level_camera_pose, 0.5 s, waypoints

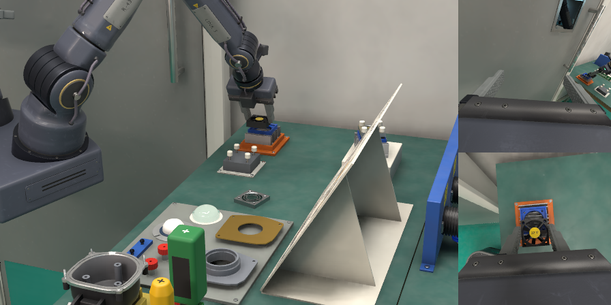R 60 644 1765, 19 87 45, 93 0 -37, 50. L -593 414 1951, 84 19 51, 54 -9 -84, 110. Base. Camera 1532, -1 39 92, 100 2 0
R515661691519587545593500463050 L352604738584519551554491416110 B500500500

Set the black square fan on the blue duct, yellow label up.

R517663697519587545593499463041
